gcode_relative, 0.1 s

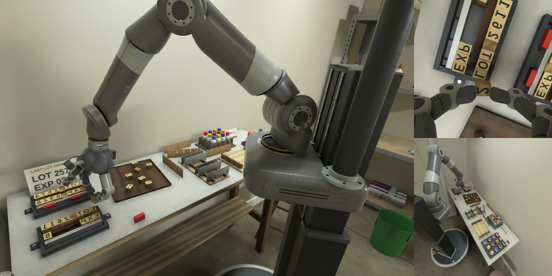R 645 113 72, 12 14 -98, 92 -39 6, 18, tips 0 -22 158, 30 117 164, 0 20 160, -30 119 162. Base. Camera 186 667 571, 15 -91 -39, -98 -18 6

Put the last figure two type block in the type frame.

G91 G1 X7.1 Y22.8 Z-0.9 A-0.1 B-0.1 C-2.9 S16.6
M100 (ring) 0.0 1.0 -1.1
